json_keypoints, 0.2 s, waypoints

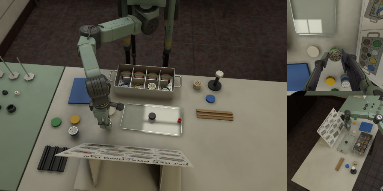R 821 -114 68, 0 0 -100, 100 0 0, 38. Base. Camera 1271 95 933, -57 -6 -82, -10 99 0
{"arm": {"points": [821.1, -113.5, 188.0, 792.2, -113.8, 68.0, 849.8, -113.7, 67.9]}, "base": [0.0, 0.0, 0.000]}

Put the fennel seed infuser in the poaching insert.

{"arm": {"points": [798.9, -89.3, 212.0, 771.5, -89.7, 91.9, 826.5, -89.5, 92.0]}, "base": [0.1, -0.1, 0.000]}
